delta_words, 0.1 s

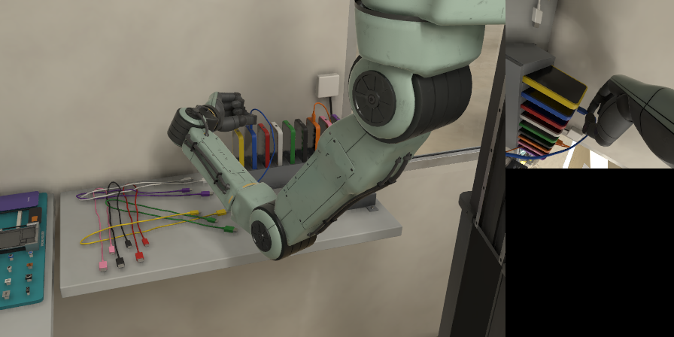R -4 572 1354, 87 17 45, -46 3 89, 0, tips 22 47 130, 25 64 132, 8 52 89, -13 48 80. Camera 1612, 0 47 88, 100 1 0

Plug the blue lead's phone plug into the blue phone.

R right 0t504520487i505481487m501500496r500500497
